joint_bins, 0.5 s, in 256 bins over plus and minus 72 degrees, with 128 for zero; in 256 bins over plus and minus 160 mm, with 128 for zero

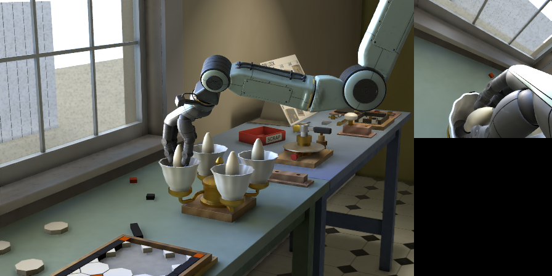R joints 9 14 88 -28 -77 51, 634 -167 953, 2 0 -100, 52 -86 1, 23, tips 19 35 148, 32 77 150, 8 78 149, -14 52 67. Torso joints 819. Base. Camera 712 1388 1377, -9 -97 -23, -100 10 0

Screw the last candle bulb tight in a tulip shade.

121 151 94 114 92 200 19 128 128 128 128 128 128 128 128 128 128 128 128 128 128 128 128
